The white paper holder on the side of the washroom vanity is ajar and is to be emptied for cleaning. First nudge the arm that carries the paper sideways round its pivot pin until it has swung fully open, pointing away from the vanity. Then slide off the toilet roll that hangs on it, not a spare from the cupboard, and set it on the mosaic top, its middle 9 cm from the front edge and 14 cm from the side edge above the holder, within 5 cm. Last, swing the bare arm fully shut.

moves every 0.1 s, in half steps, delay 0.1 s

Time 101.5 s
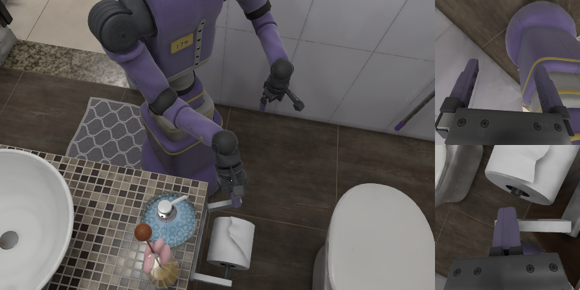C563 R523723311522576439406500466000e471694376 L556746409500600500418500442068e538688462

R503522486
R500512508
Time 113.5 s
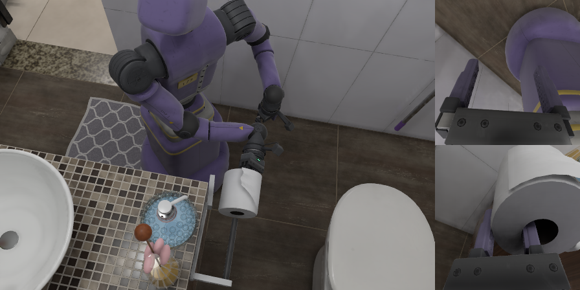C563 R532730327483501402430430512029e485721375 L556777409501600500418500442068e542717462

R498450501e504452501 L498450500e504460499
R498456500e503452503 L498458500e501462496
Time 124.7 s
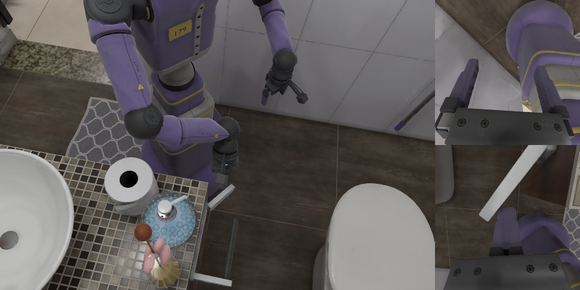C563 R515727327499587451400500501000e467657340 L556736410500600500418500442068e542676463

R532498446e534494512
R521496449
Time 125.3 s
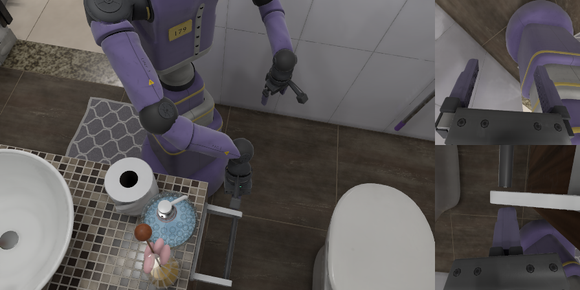C563 R522727313500587451400500501000e475656343 L556736410500600500418500442068e542676463

R496498499
R496498499
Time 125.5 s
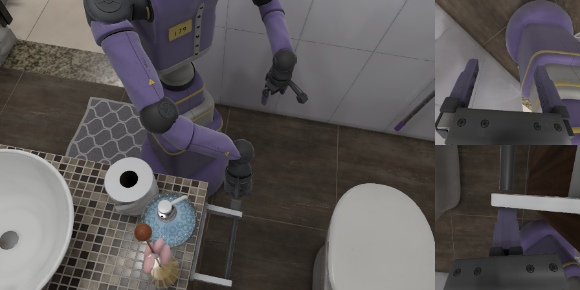C563 R522727312500587451400500500000e475656343 L556736410500600500418500442068e542676463

hold
R498496501498500500514
R500486516498500500513
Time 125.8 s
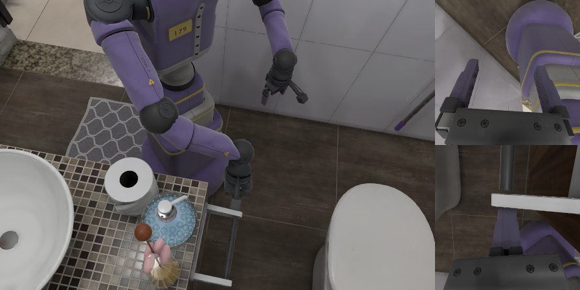C563 R522727312500587451400500500000e475656343 L556736410500600500418500442068e542676463

R506474536500500500534
R508464553
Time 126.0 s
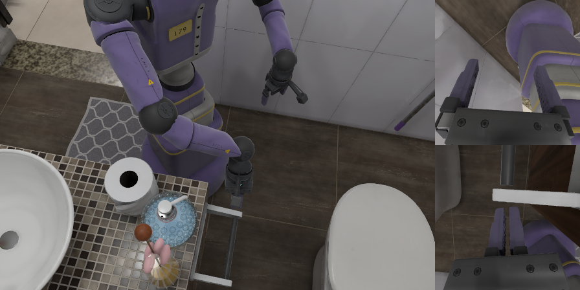C563 R523724316500587450400500500013e475655342 L556736410500600500418500442068e542676463

R511458564500500500540
R512456569500500500534
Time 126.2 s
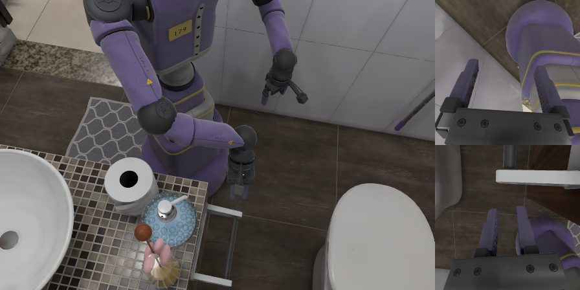C563 R525720323500587450400500500036e475653341 L556736410500600500418500442068e542676463

R512456567500500500532e520480503
R509462556 L498498500
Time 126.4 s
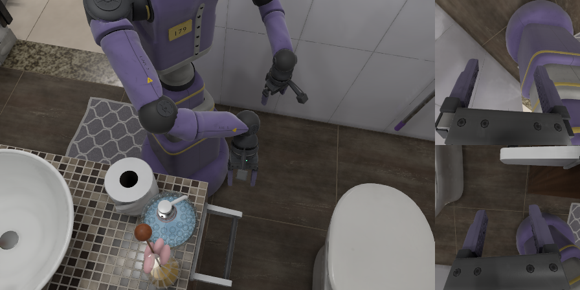C563 R526716328500587450400500500058e475652341 L556736410500600500418500442068e542676463

R506470543
R502484525
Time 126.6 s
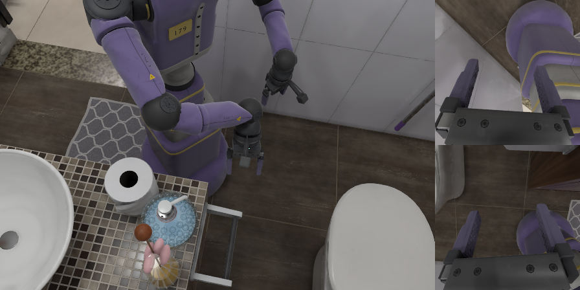C563 R527712334500587450400500500068e477650342 L556736410500600500418500442068e542676463

hold
hold
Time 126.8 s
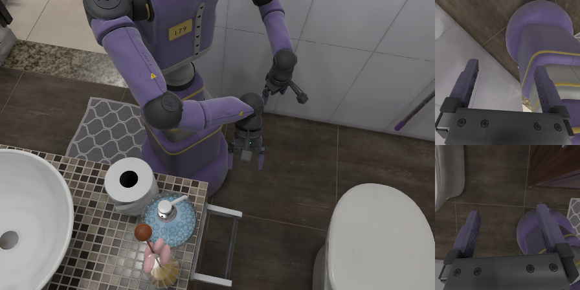C563 R528711336500587450400500500068e478649342 L556736410500600500418500442068e542676463

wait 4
R496498499
hold
hold
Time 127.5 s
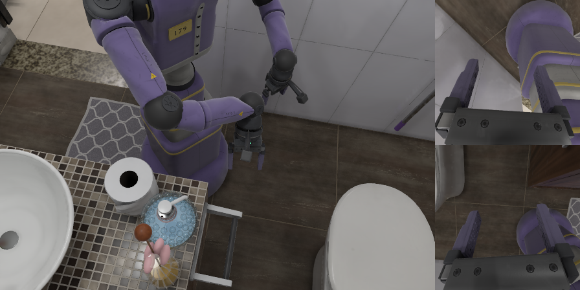C563 R527711336500587450400500500068e478649342 L556736410500600500418500442068e542676463

R498498501
hold
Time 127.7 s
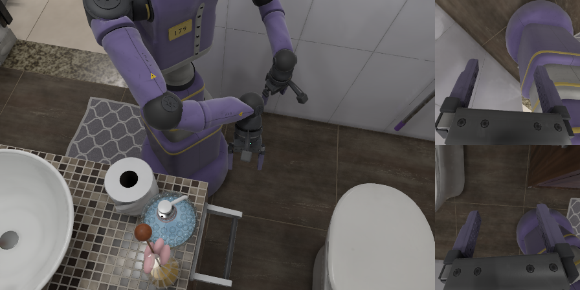C563 R527711336500587450400500500068e478649342 L556736410500600500418500442068e542676463

hold
hold
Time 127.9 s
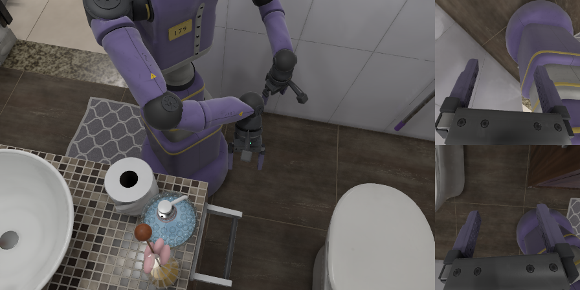C563 R527711336500587450400500500068e478649342 L556736410500600500418500442068e542676463

hold
hold
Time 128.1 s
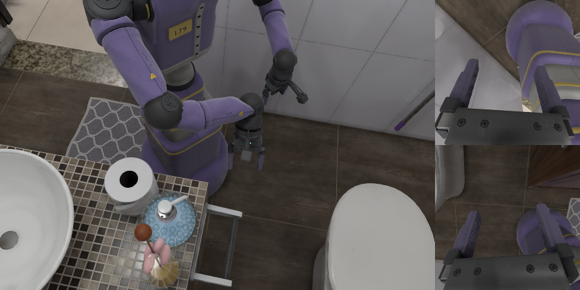C563 R527711336500587450400500500068e478649342 L556736410500600500418500442068e542676463

hold
hold
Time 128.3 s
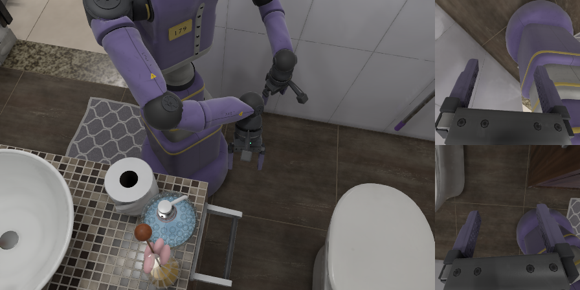C563 R527711336500587450400500500068e478649342 L556736410500600500418500442068e542676463

done
